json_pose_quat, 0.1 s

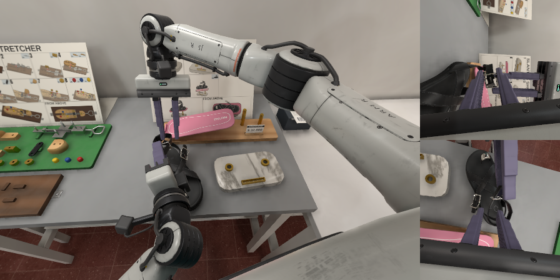R 518 -21 123, -27 12 -95, 19 98 7, 29. L 470 16 117, 97 5 -22, 21 10 97, 28. Head -18 48. Camera 145 -25 491, 64 -21 -74, -31 -95 0
{"right": {"position": [0.518, -0.021, 0.123], "rotation": [0.143, -0.091, -0.984, -0.046], "gripper": 0.029}, "left": {"position": [0.470, 0.016, 0.117], "rotation": [0.451, 0.513, 0.588, 0.433], "gripper": 0.028}, "head": [-0.316, 0.838]}

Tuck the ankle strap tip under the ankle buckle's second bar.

{"right": {"position": [0.519, -0.020, 0.137], "rotation": [0.156, -0.137, -0.977, -0.054], "gripper": 0.034}, "left": {"position": [0.470, 0.016, 0.116], "rotation": [0.450, 0.513, 0.589, 0.432], "gripper": 0.018}}
